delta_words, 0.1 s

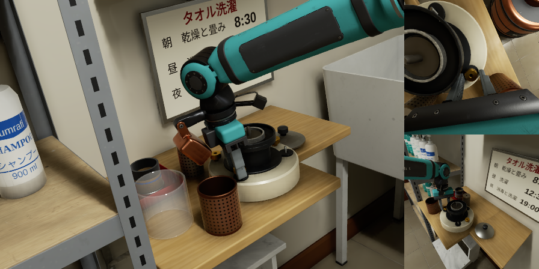R 5 444 807, 13 99 4, 32 0 -95, 34. Camera 518, -6 40 91, 99 16 0

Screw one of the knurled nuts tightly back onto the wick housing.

R right 2 near 2 ccw 24 open 6
